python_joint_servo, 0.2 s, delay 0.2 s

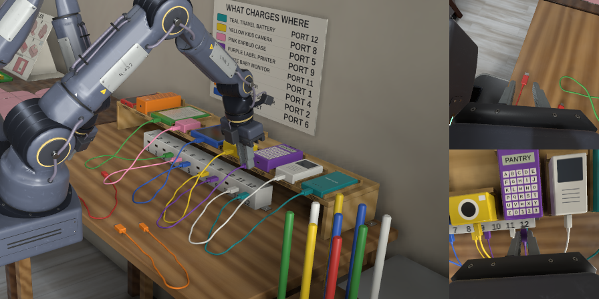R joints -1 41 -4 87 -27 38 16, 590 -236 126, 26 0 -96, -1 -100 0, 13. L joints -41 49 -11 126 -40 52 172, 279 157 75, -12 55 -83, 98 22 0, 36. Torso joints 539. Base. Camera -403 -1260 696, 62 70 -35, 76 -65 5
right.servo_j([-0.014, 0.724, -0.066, 1.512, -0.472, 0.669, 0.274])
right.gripper.move(0.013)
left.servo_j([-0.714, 0.855, -0.200, 2.197, -0.694, 0.907, 3.009])
left.gripper.move(0.036)
torso.move(0.539)
base.move(0.000, 0.000, 0.000)

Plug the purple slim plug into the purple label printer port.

right.servo_j([-0.014, 0.723, -0.065, 1.513, -0.471, 0.669, 0.274])
right.gripper.move(0.000)
left.servo_j([-0.734, 0.898, -0.241, 2.188, -0.669, 0.858, 3.012])
